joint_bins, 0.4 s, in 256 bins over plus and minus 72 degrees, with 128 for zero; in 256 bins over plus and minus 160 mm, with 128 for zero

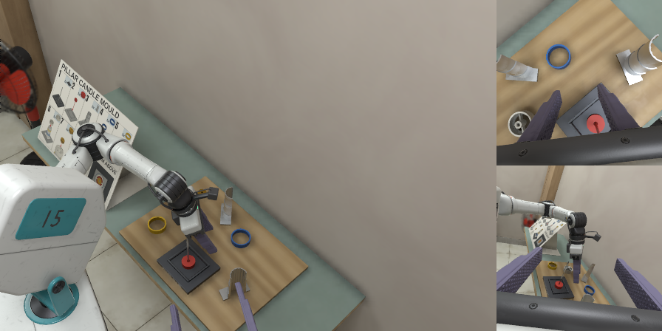R joints 28 45 15 133 -63 70 -29, 345 -122 329, 24 97 -10, 95 -21 24, 128. L joints 95 47 -82 117 -100 86 53, 484 154 104, 35 -10 -93, -29 -96 0, 64. Torso joints 251. Camera 126 -575 1291, 36 57 -74, 88 -47 6

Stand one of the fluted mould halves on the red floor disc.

127 128 128 128 128 128 128 255 134 130 131 99 141 129 87 127 129
